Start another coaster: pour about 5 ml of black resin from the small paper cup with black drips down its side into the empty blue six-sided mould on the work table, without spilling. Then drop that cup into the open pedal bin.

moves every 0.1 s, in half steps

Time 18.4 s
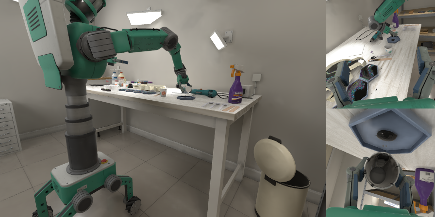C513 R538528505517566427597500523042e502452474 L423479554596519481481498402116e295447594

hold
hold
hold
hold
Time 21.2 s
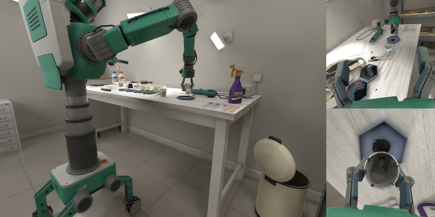C513 R539525504498600508597500524042e517437427 L423479554596519481481498402116e295447594

R499484496536500508500
R499486496536500510500
R499488496536500510500e513538431
R499486496536500510500e511544431
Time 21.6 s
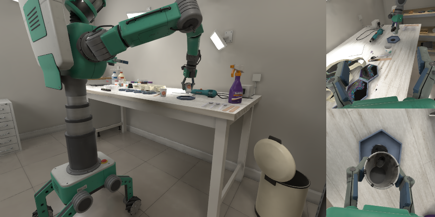C513 R539523504492594534597500524042e520442411 L423479554596519481481498402116e295447594

R499486496534500509500e508546436
R497486496532500509500e503540445
R497488496528500508500
R497490496519500505500
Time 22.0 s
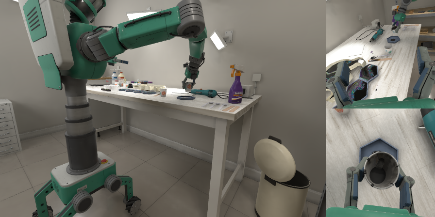C513 R539521503487584553597500523042e520450398 L423479554596519481481498402116e295447594

R500492498511500502500
hold
hold
hold
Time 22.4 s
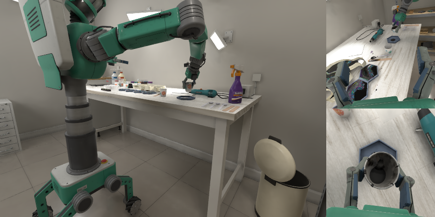C513 R539520503487582555597500524042e520452396 L423479554596519481481498402116e295447594

hold
R496496501
R494496501
R494496501
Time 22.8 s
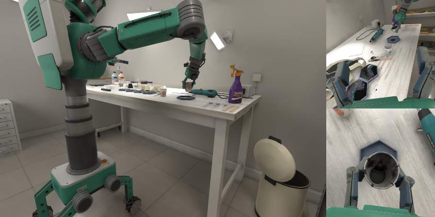C513 R539521503487582555597500524042e520452396 L423479554596519481481498402116e295447594

hold
hold
hold
hold
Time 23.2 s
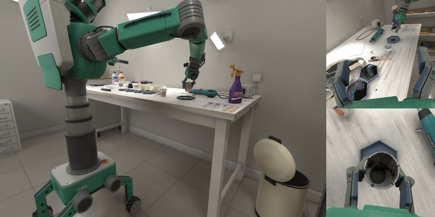C513 R539520503487582555597500524042e520452396 L423479554596519481481498402116e295447594

hold
hold
hold
hold
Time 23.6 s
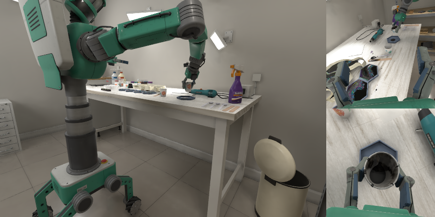C513 R539520503487582555597500524042e520452396 L423479554596519481481498402116e295447594

R499494496500502500500
R503490491500506500500
R512482476500516500500
R520474460500526500500
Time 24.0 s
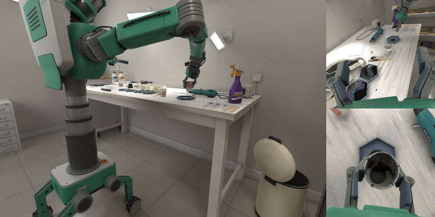C513 R541518500491582556599500515042e519451393 L423479554596519481481498402116e295447594

R528470449500534500500
R529468444500536500500e482508440
R531466442500538500500e482518442
R528468449500536500500e482508454
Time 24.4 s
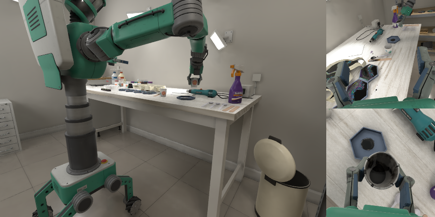C513 R548512488506582557599500488042e515454380 L423479553596519481481498402116e295447594

R513478471500524500500e484458487
R509484478500516500500e480406512
R514482477498514498500e476402516
R514482473498514498500e478428512
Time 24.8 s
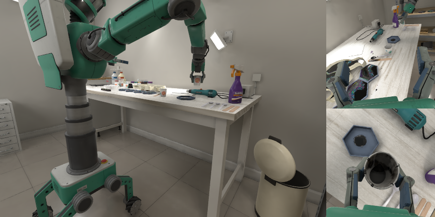C513 R551509483513582556597500477042e510440378 L423479554596519481481498402116e295447594

R509488478498512500500e482446511
R509488480500512500500e482448515
R513484471500518498500e471428523
R521474456500528498500e457406532
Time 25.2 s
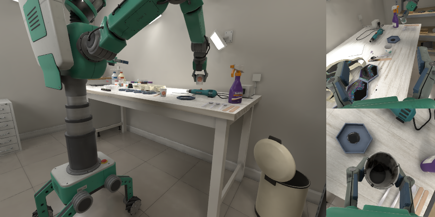C513 R553508478519582554594500467042e505428381 L424479554596519481481498402116e295447594

R529464444500536500500e449402537
R531464442498538500500e450414541
R532474436498536500500e451424549
R532486424500532500500e456436550
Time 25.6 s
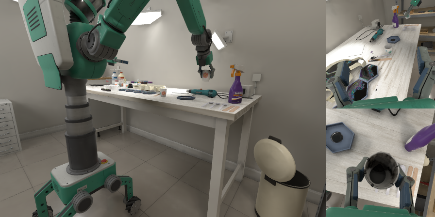C513 R560502466532582547582501443042e494409389 L423479554596519481481498402116e295447594

R532496414500526498500e466452540
R531504408500522498500e478472528
R531510404500522498500e488486516
R532514399500522500500e495494509
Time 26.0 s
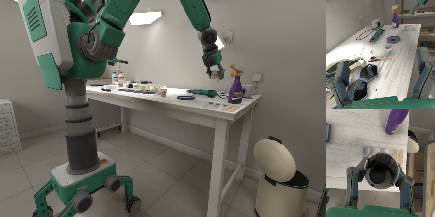C513 R568503443542582540570500428042e488402393 L423479554596519481481498402116e295447594

R534514397500522500500e501500504
R533512395500522498500e504504499
R527510396501524496500e504502497
R519506393503528493500e500498502
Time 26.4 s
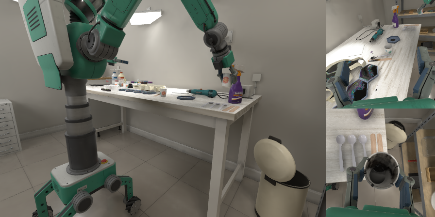C513 R574506424548581535558500419042e488402392 L423479553596519481481498402116e295447594

R507504397503530491500e497496507
R500500403502530489500e495494507
R498496405502532489500e494496503
R497498399502534489500e502498514
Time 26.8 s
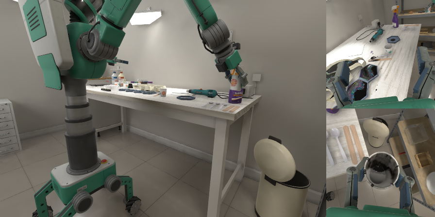C513 R575507400561576523536499407042e487401393 L423479554596519481481498402116e295447594

R497498395504534487500e515500540
R496498393504536485500e531508564
R493500396504536487500e543520576
R482506402502536489500e547528573
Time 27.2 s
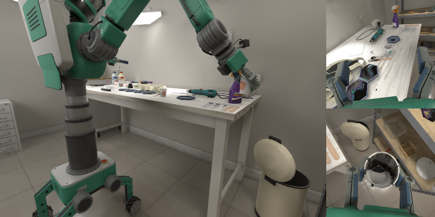C513 R574508380571570510514500401042e492402403 L423479554596519481481498402116e295447594

R468514408501538494500e538528544
R451522415499538496500e528524522
R440530421500538498500e524524510
R437532423500538498500e526528508
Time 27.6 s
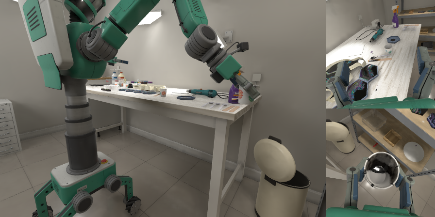C513 R563514359573568488484500401042e499407409 L423479553596519481481498402116e295447594

R437532423500538500500
R437534425500538500500
R439532425498538500500
R442530431498536500500
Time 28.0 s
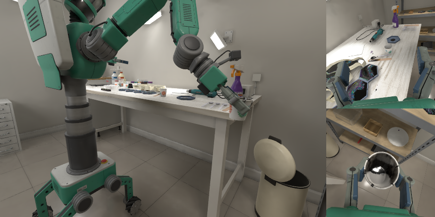C513 R551521345568568471460500408042e504414408 L423479553596519481481498402116e295447594

R449524439500530500500
R465516461500520500500
R483506481500510500500
R493500493
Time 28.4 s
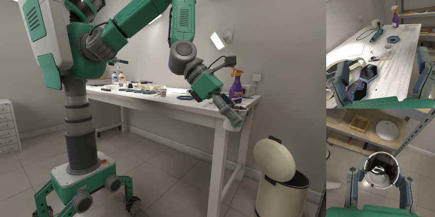C513 R544525336562568460446500416042e507418406 L423479553596519481481498402116e295447594

R496496499500502500500
hold
hold
hold
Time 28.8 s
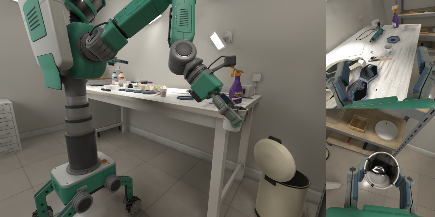C513 R544525336562568460446500416042e507418406 L423479554596519481481498402116e295448594

hold
hold
hold
hold
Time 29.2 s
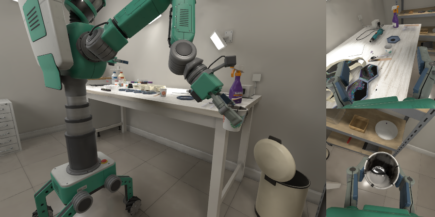C513 R544525336562568460446500416042e507418406 L423479554596519481481498402116e295448594

hold
hold
B499499501
B497496505
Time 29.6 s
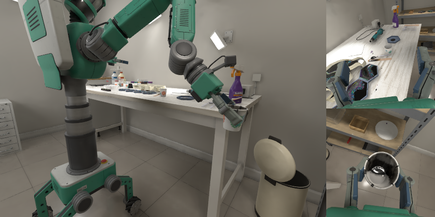C513 R544525337562568460446500416042e507418406 L423479554596519481481498402116e295448594

B495490511
B492484517
B489478523
B486473529
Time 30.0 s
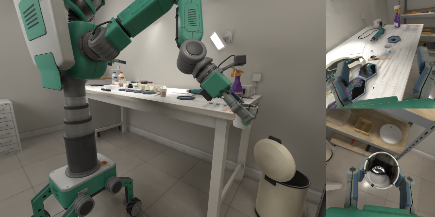C513 R553524339564567464451500413042e512418406 L420479549597519487487498401116e291447583

B484468535
B481463540
B479458544
B477454549
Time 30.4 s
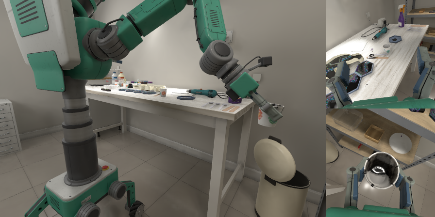C513 R574524345568567472462500408042e525419406 L417479537598519499499498400116e285447557

B476450554
B474446558
B472443561
B471440564
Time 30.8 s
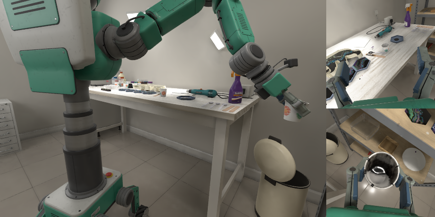C513 R603525358572568484478500402042e542419409 L414479520597519516517498401116e281447518

B470437566
B470435568
B469434570
B468433572
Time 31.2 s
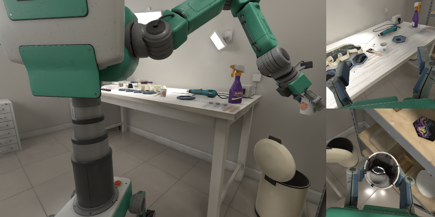C513 R633525379574568499499500400042e563419417 L415479499592519535536498407116e284447471

B468432572
B468432572
B469432572
B469433571
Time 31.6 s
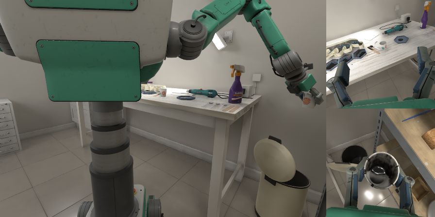C513 R658525407572568515520500402042e582418430 L420479478582519554555498417116e298448423

B469434570
B470436568
B471439565
B472442562
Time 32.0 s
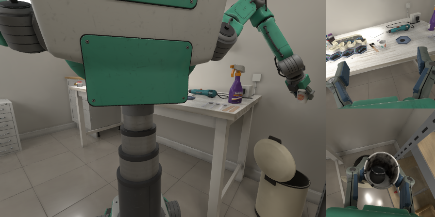C513 R677525438568568529539500408042e597418445 L430479460569519569571498429116e321448381

B473445559
B475448556
B477452551
B479456547
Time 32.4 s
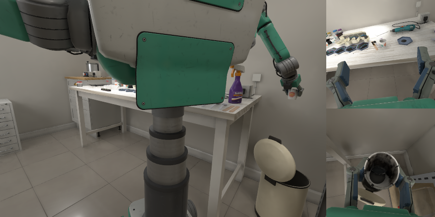C513 R686525462563568538552500415042e607418460 L438479449559519579580498440116e345448351

B480461542
B482465537
B485471531
B488476526
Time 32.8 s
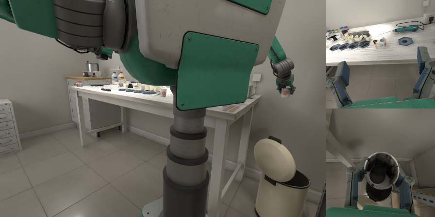C513 R691525484558568545562500421042e612418471 L447479440549519585587498451116e365448332

B490482520
B493487514
B496493508
hold
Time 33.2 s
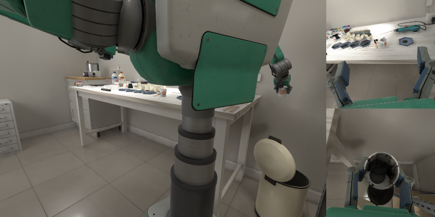C513 R692525490556568548565500424042e614418475 L449479438546519587589498454116e373448325

hold
hold
hold
hold
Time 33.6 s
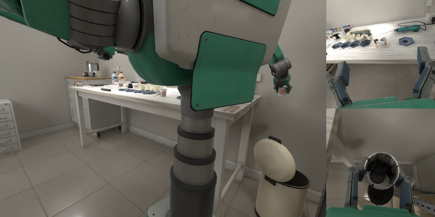C513 R691525490556568548565500424042e614418475 L449479437546519587589498454116e373448326

hold
hold
hold
hold
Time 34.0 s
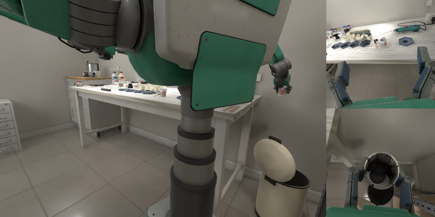C513 R692525490556568548565500424042e615418475 L449479438546519587589498454116e373448326

R501502496
R503514491498498502500
R507542483495494505500
R514568475491490508500
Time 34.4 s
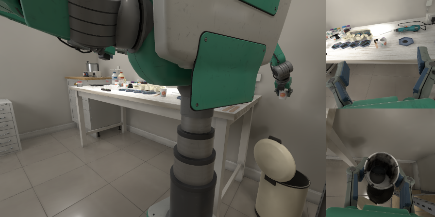C513 R693532488553570547567500426042e618421475 L449479438546519587589498454116e373447326

R519586468489486508500
R518596464488486510500
R518598463488486510500
R518598463488486510500
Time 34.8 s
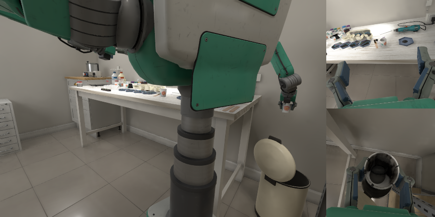C513 R697553481543578546574498433042e633435475 L449479438546519587589498454116e373448326

R518598464488486510500
R518598464488486510500
R518596463488486510500
R516598463488486510500
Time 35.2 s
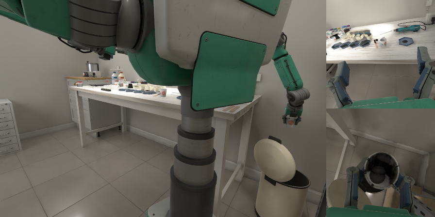C513 R700572475533584542580499441042e646452470 L449479438546519587589498454116e373448326

R516596465488486510500
R516596465489486510500
R512594472489486508500
R505594479489486506500
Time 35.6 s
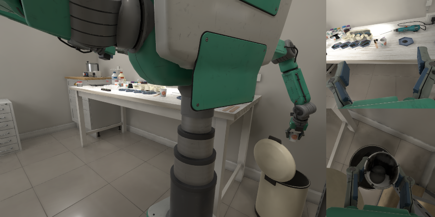C513 R704597467521590537587500451042e657469461 L449479438546519587589498454116e373448326

R500592486490488504500
R496590488490488504500
R495588493490488504500
R495588493492488503500
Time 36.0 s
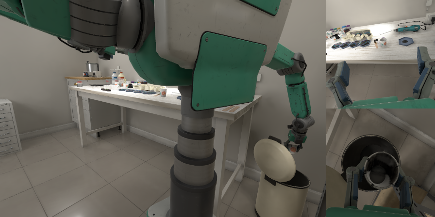C513 R703617466515593532591500459042e662485450 L449479438546519587589498454116e373448326

R495590493492486503500e497594456
R494588491490486504500
R493582495492488503500
R495572493494490501500e470594464
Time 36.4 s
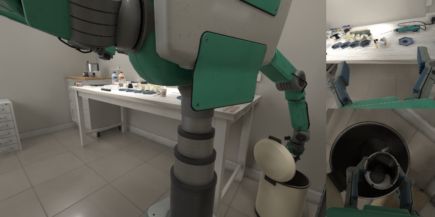C513 R702636464509596528595500468042e660506441 L449479438546519587589498454116e373448326

R495548497496494501500e475568474
R499522496498496500500e483538485
Re493514495
hold
